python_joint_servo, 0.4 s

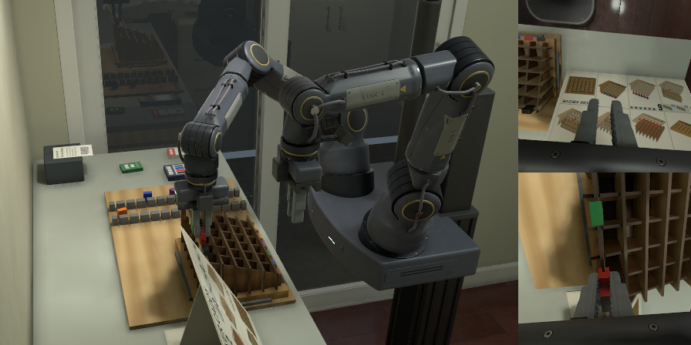R joints -19 62 32 64 -44 78 -34, 513 93 173, 0 0 -100, -100 0 0, 12. L joints -16 3 -21 91 -19 85 -4, 389 333 345, 0 0 -100, 1 100 0, 14. Torso joints 588. Base. Camera 780 1313 987, -27 -84 -47, -96 29 4
right.servo_j([-0.339, 1.084, 0.552, 1.121, -0.770, 1.360, -0.586])
right.gripper.move(0.012)
left.servo_j([-0.276, 0.051, -0.361, 1.590, -0.335, 1.478, -0.064])
left.gripper.move(0.014)
torso.move(0.588)
base.move(0.000, 0.000, 0.000)

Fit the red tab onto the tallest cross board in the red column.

right.servo_j([-0.336, 1.085, 0.551, 1.119, -0.771, 1.359, -0.591])
right.gripper.move(0.000)
